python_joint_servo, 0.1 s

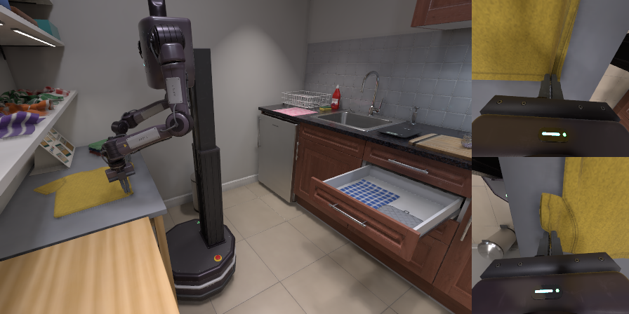R joints -24 10 -2 98 -31 -73 -62, 290 -224 822, -3 -1 -100, 99 14 -3, 4. L joints -3 12 -27 82 -48 -73 -9, 320 96 808, -9 -1 -100, -99 -13 9, 2. Torso joints 930. Base. Camera 273 1154 1356, -41 -82 -39, -89 45 -2
right.servo_j([-0.414, 0.179, -0.035, 1.713, -0.540, -1.283, -1.089])
right.gripper.move(0.004)
left.servo_j([-0.045, 0.210, -0.470, 1.431, -0.835, -1.276, -0.149])
left.gripper.move(0.002)
torso.move(0.930)
base.move(0.000, 0.000, 0.000)

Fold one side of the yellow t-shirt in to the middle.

right.servo_j([-0.363, 0.137, -0.006, 1.701, -0.576, -1.354, -1.098])
right.gripper.move(0.002)
left.servo_j([-0.032, 0.154, -0.394, 1.395, -0.906, -1.329, -0.159])
left.gripper.move(0.001)
